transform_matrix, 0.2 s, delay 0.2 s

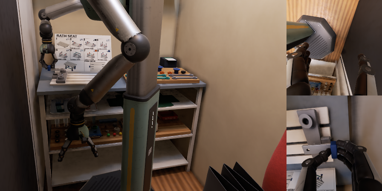R 616 -207 899, 0 -1 -100, 83 55 -1, 11, tips 0 -15 144, 23 14 146, 0 14 146, -23 14 146. L 75 251 671, 0 2 -100, 66 75 1, 126, tips 0 76 145, 23 -74 147, 0 -74 147, -23 -74 147. Base. Camera -475 990 1301, 32 -88 -35, -93 -36 6
right matrix: -0.553 0.833 0.000 0.616 0.833 0.553 -0.010 -0.207 -0.008 -0.006 -1.000 0.899; gripper: 0.011; thumb: 0.000 -0.015 0.144; index: 0.023 0.014 0.146; middle: 0.000 0.014 0.146; ring: -0.023 0.014 0.146
left matrix: -0.748 0.664 -0.003 0.075 0.664 0.748 0.023 0.251 0.017 0.015 -1.000 0.671; gripper: 0.126; thumb: 0.000 0.076 0.145; index: 0.023 -0.074 0.147; middle: 0.000 -0.074 0.147; ring: -0.023 -0.074 0.147
base: 0.000 0.000 0.000

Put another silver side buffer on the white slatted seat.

right matrix: -0.555 0.832 -0.003 0.619 0.832 0.555 0.008 -0.209 0.009 0.002 -1.000 0.889; gripper: 0.000; thumb: 0.000 0.005 0.134; index: 0.023 0.003 0.141; middle: 0.000 0.003 0.142; ring: -0.023 0.002 0.141
left matrix: -0.748 0.664 -0.004 0.075 0.664 0.748 0.023 0.251 0.018 0.015 -1.000 0.671
